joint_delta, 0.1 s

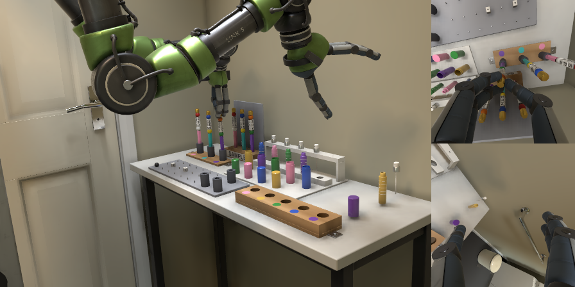R joints 16 2 118 9 -104 13, 578 -349 300, 78 -24 -58, 47 -39 79, 126, tips 0 -75 146, 12 74 147, -12 74 147. L joints -6 28 66 -39 -87 -100, 653 225 169, 0 -1 -100, 27 96 -1, 0, tips 0 9 145, 12 -11 147, -12 -5 145. Torso joints 779. Base. Camera -174 -952 416, 55 80 -24, 81 -58 -7

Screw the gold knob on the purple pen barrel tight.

R500500499500500500500i500500500m500500500 L519436599601678180499t500494498i500508497m500503499 B500500500
